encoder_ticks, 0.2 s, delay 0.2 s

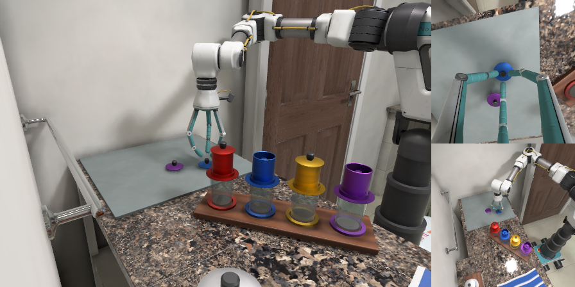R joints 102 74 -116 116 86 -76 -7, 481 -417 967, 0 0 -100, 66 75 0, 26, tips 0 -19 199, 17 10 199, -17 10 200. Torso joints 447. Base. Camera 942 273 1310, -55 -76 -35, -81 58 1
3213,2890,727,3364,3031,1187,1963,26,0,-19,199,17,10,199,-17,10,200,447,0,0,2048

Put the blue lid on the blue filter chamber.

3182,2879,718,3352,3008,1219,1967,26,0,-19,199,17,10,199,-17,10,200,448,0,0,2048
